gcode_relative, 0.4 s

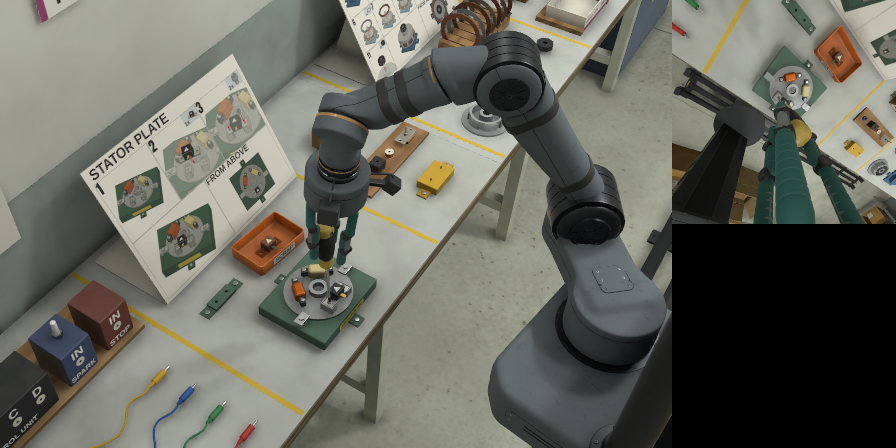R 500 135 203, 9 0 -100, 100 1 9, 37. Base. Camera -126 826 1274, 45 -51 -73, -74 -67 1

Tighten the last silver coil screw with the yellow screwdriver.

G91 G1 X3.3 Y0.0 Z-0.5 A0.0 B0.5 C-47.2 S22.2
